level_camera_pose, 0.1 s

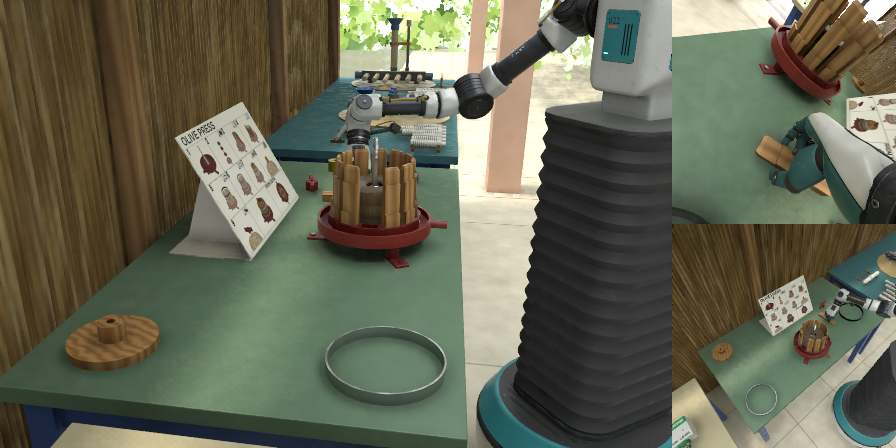R 73 545 1629, 0 100 1, -5 1 -100, 26, tips 15 19 125, 15 75 125, 6 44 74, -10 40 66, -22 39 59. Base. Camera 560, 0 36 93, 100 0 0
R518636657500600501495501400026t500500500i500500500m500500500r500500500l500500500 B500500500

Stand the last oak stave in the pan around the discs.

R518636657500600501495501400024t500503500i500498500m500500499
